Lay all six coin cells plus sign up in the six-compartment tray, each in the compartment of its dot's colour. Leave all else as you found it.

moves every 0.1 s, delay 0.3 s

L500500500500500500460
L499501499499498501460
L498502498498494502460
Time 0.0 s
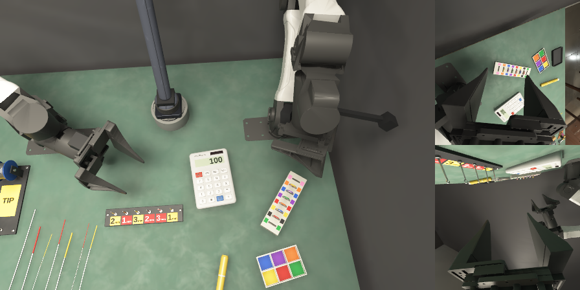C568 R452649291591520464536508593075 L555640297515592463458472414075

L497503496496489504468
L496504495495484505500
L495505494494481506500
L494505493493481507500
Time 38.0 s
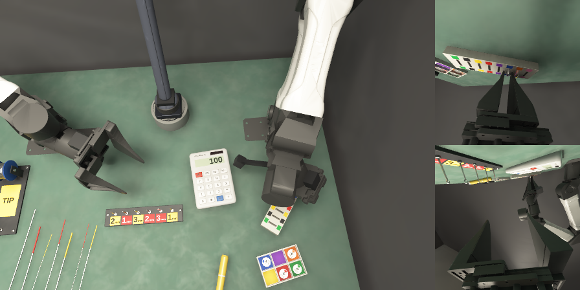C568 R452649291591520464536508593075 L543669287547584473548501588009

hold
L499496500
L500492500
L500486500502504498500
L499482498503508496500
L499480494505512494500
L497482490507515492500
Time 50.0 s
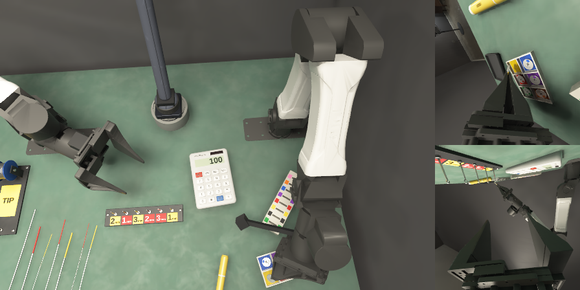C568 R452649291591520464536508593075 L528668239492572432541565564002

L501505500500500501511
L501503500
hold
hold
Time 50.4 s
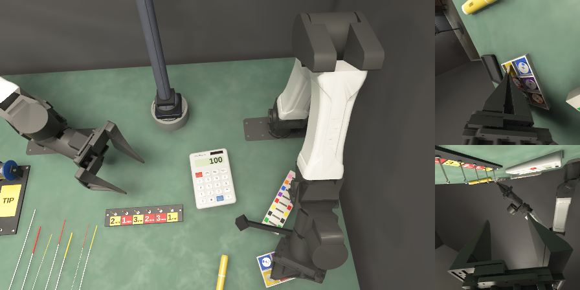C568 R452649291591520464536508593075 L528671239492572431540565564002

L500502501501500500500
hold
hold
hold
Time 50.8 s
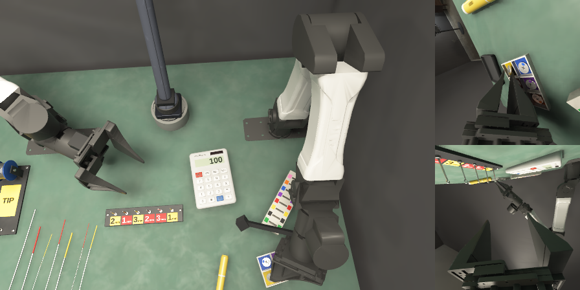C568 R452649291591520464536508593075 L528672239492572431540566564013

L502500502
L503497504
L505493507
L506488509
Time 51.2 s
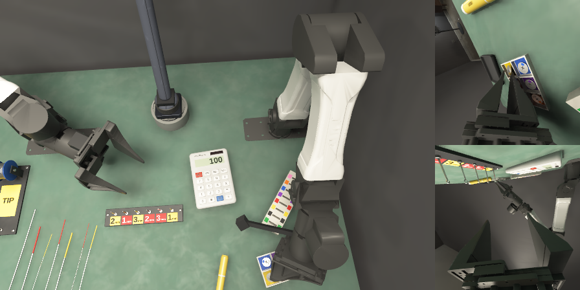C568 R452649291591520464536508593075 L529672239492572431540565564013

L506483512
L505479515500500500540
L504476519500500500540
L502475522500500500540
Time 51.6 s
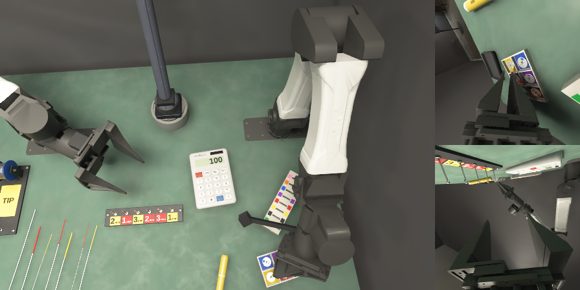C568 R452649291591520464536508593075 L530668241492572431540565564013

L501476525501500500534
L500478526
L499482525
L499485522
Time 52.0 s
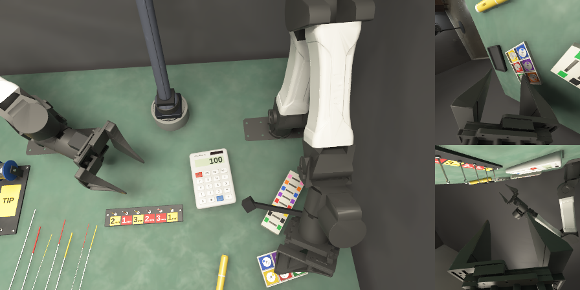C568 R452649291591520464536508593075 L532659248493572431540566564070

L499489517
L499493513
L499497508
L499499505
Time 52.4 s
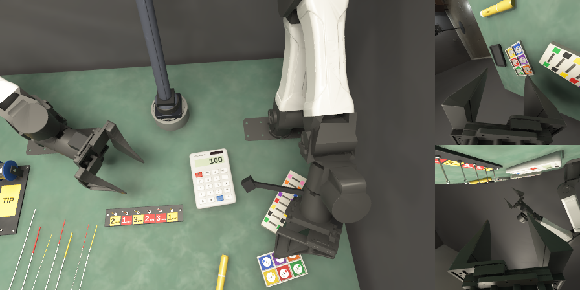C568 R452649291591520464536508593075 L531652256493572431540565565075

hold
hold
hold
hold
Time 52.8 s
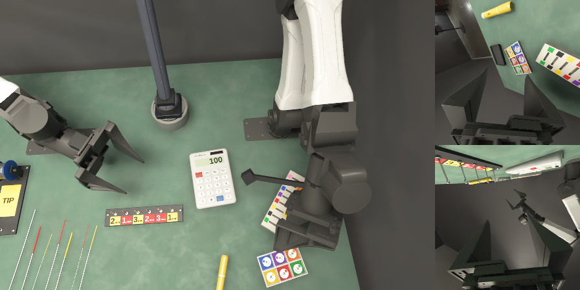C568 R452649291591520464536508593075 L531651259493572431540565564075

hold
hold
hold
hold
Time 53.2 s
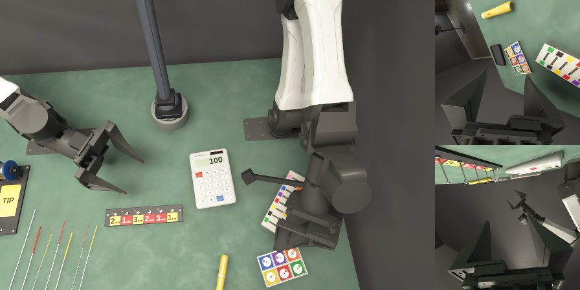C568 R452649291591520464536508593075 L531651259493572432540565565075

hold
hold
hold
hold
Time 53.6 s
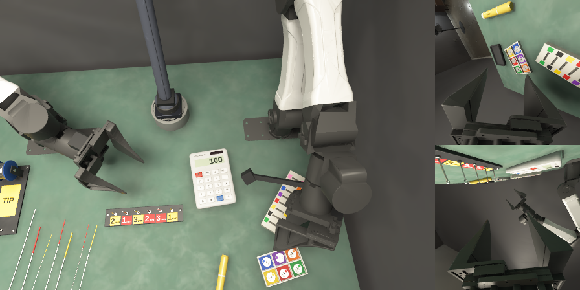C568 R452649291591520464536508593075 L531651259493572432540565565075

done
